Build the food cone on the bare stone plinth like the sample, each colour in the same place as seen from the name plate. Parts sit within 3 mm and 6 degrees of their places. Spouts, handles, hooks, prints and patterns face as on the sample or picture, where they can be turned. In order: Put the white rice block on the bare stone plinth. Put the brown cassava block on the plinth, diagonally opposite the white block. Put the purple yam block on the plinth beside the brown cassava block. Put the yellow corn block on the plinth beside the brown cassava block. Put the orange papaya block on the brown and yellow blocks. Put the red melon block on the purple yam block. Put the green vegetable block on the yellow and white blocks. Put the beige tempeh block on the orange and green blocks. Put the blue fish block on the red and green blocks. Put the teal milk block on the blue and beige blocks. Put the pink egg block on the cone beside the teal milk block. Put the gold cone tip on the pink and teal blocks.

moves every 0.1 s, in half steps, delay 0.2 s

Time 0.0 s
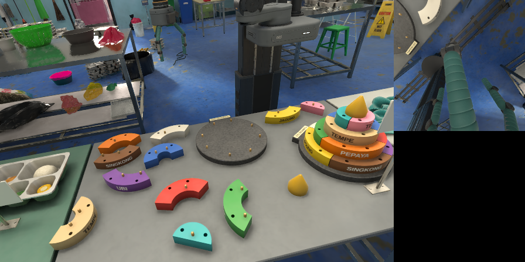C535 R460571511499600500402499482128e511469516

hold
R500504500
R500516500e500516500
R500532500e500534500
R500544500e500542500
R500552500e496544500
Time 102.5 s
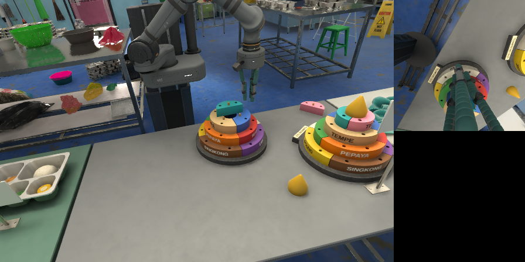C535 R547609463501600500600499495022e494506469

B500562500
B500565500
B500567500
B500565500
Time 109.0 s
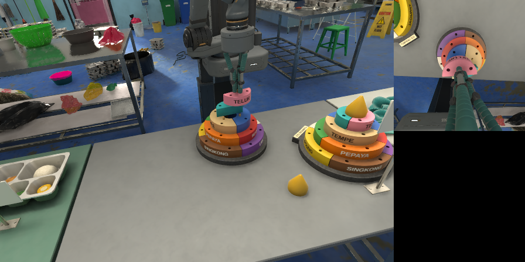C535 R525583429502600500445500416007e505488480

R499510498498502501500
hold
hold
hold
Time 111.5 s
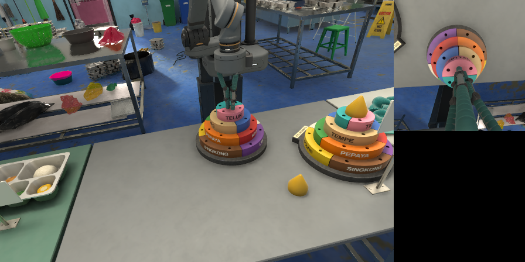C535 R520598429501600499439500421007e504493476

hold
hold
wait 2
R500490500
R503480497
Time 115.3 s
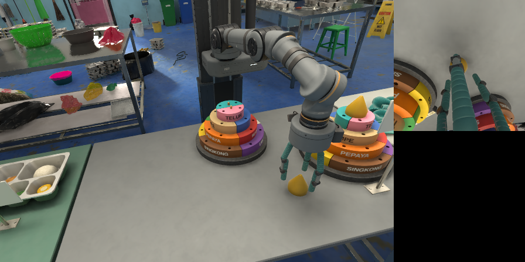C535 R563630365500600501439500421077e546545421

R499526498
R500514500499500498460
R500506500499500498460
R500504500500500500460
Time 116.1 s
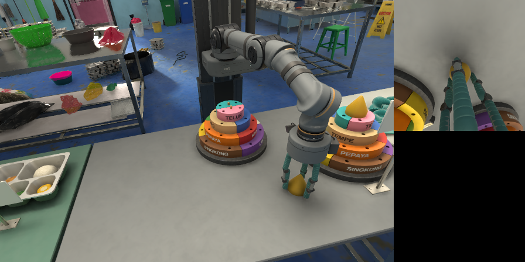C535 R563639365500600500439500421057e546551420

hold
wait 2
R500492500499500503500e498502505
R498478501497500503500e498484505
R496458502493500509500e504460514
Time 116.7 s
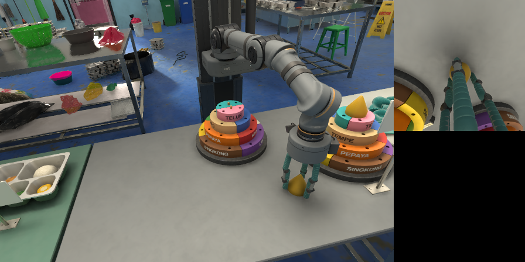C535 R563639365500600500439500421057e546551420

R496442506488500518500e514446522
R497428508481500527500e524434538
R496424510475500534500e533436547
R494420511472500537500e540446549
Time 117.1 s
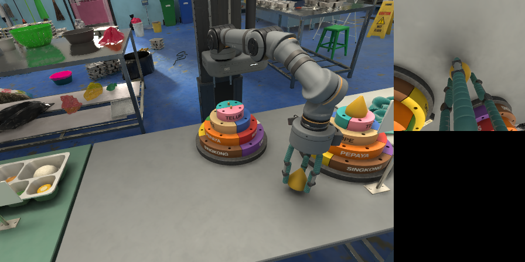C535 R562631366492600494439490421057e547544423

R495420513471500540500e546458548
R494420511472500542500
R494420511472500542500
R494420511472502542500
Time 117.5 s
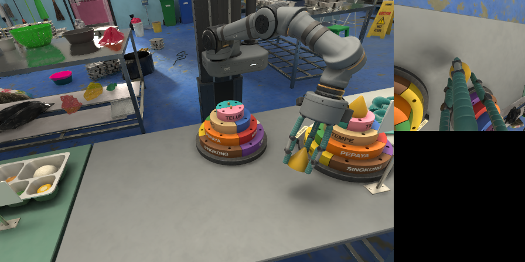C535 R561613368467591474446459427057e554532434

R496418510469502541500
R496418510469500541500
R496420512473500539500
R498426510477502533500
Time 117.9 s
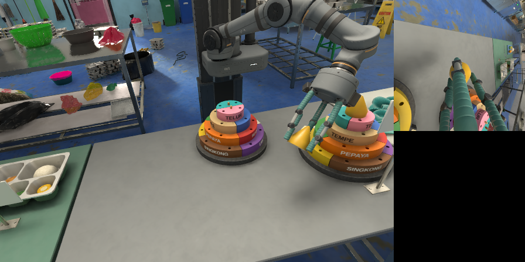C535 R560596371443569456462430439057e564526443

R499438509484502524500
R499456507491502515500
R498472505494500507500
R499488503497500503500
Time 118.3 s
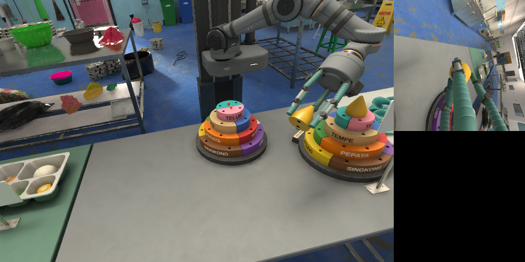C535 R560580373429546446480414452057e571524448

R498496501
hold
hold
R493502509506498498500e485496506
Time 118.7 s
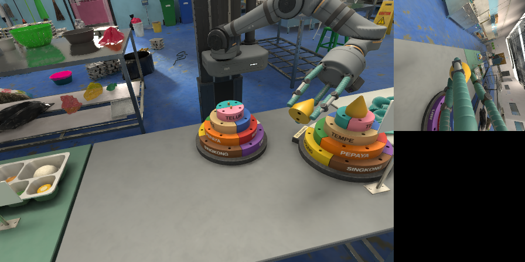C535 R560576374428542445483412455057e571523448

R485504521513496495500
R469504541525492492500
R459506558536488487500
R450508573545484483500
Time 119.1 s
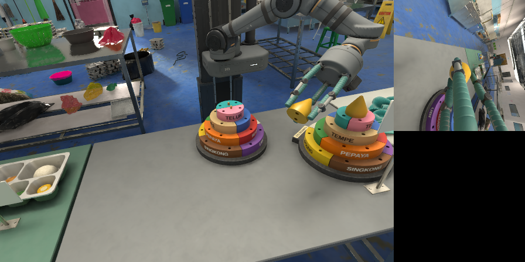C535 R558577376429546446483415450057e568521450

R443510582548480480500
R440512585549476477500
R440510585547474478500
R443510586547472476500
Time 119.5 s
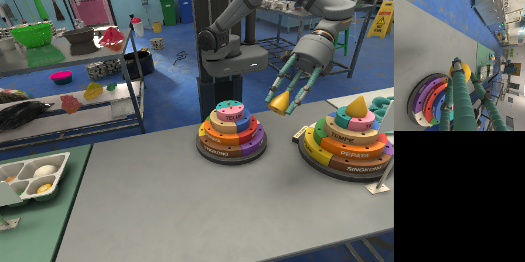C535 R548579391442568455483436425057e549506459

R443510586546470475500
R442508585542470472500
R442510585540468471500
R445514581537466469500
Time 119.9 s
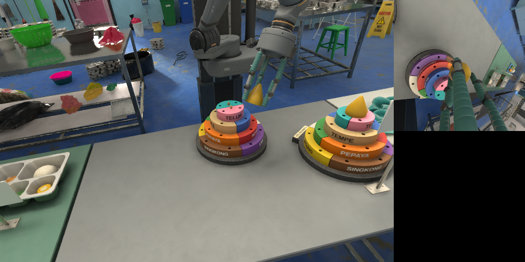C535 R535582409464589471494467406057e526493471

R452518572531468470500
R465524556524474475500
R475528539518480480500
R488528518511488489500
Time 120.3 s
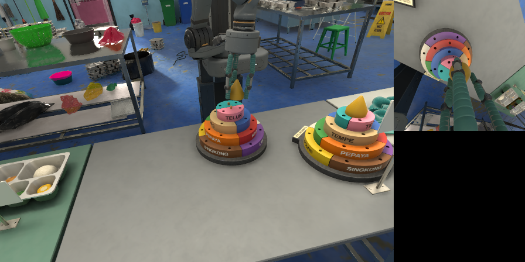C535 R523585427490599491514492401057e507488482

R494522507505496496500
R499512503502498499500
R500504500
hold
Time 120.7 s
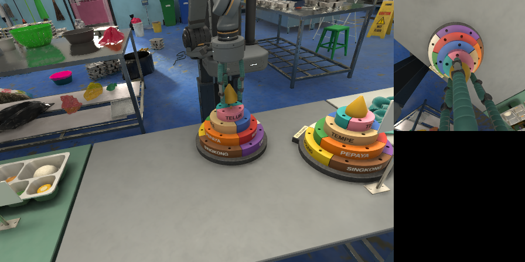C535 R519591432500600499524499403057e503488481

hold
hold
hold
R502508499
R502514499
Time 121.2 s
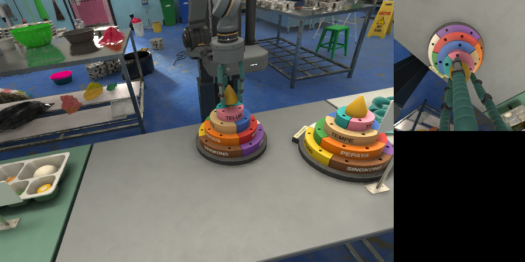C535 R519592432501600499524499403057e503489481

R502516499
R500514500
R500514500
R500512500
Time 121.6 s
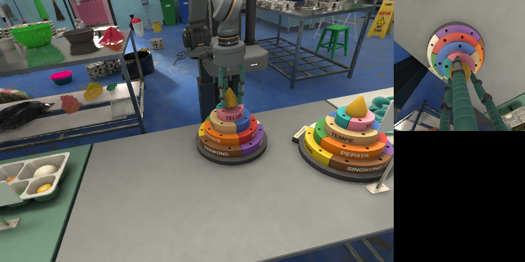C535 R519594432500600499524499403057e503489480

R500512500
R500508500
R500504500
hold
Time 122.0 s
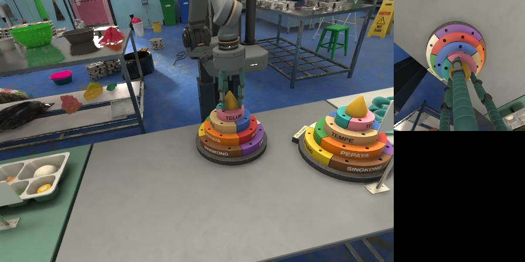C535 R519597432501600499525499403057e504490478

hold
R500502500500500500514
hold
hold
hold
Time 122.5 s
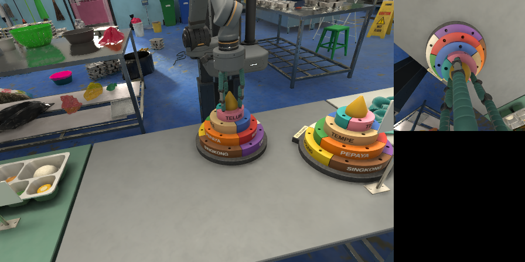C535 R519598432500600499525499403059e504490478

hold
hold
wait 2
R500490500
R500478500500500500540
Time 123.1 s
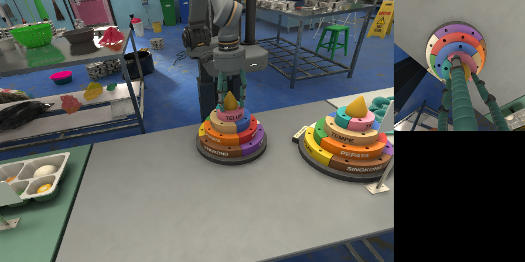C535 R520598432500600499525499403071e504490478

R500462500500500500540
R500446500500500500540
R502432504501500502540
R501426508501500502540
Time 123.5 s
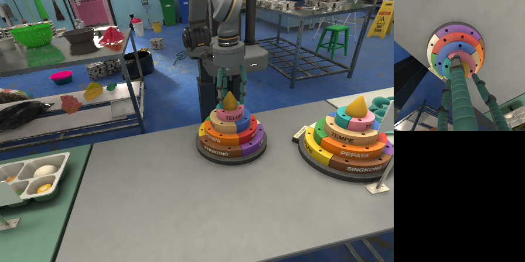C535 R519593432501600499524499403076e503489480

R501428519500500500537
R501434530
R503442538
R502456540
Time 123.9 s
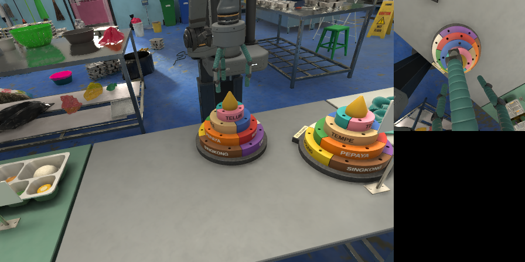C535 R520578434500600499524499403109e501485488

R500472532
R502484521
R501494508
hold
